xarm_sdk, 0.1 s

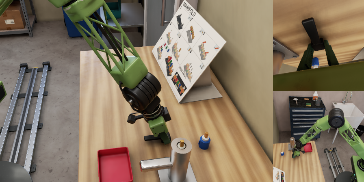R 917 6 889, 35 11 -93, -29 96 1, 33. Camera 908 -646 1616, -11 77 -63, 99 15 0
arm.set_servo_cartesian([917.1, 5.8, 888.8, 179.6, 21.8, -163.3])
arm.set_gripper_position(269)

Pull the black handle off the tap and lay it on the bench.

arm.set_servo_cartesian([916.9, 5.8, 886.9, 179.6, 21.8, -163.3])
arm.set_gripper_position(0)
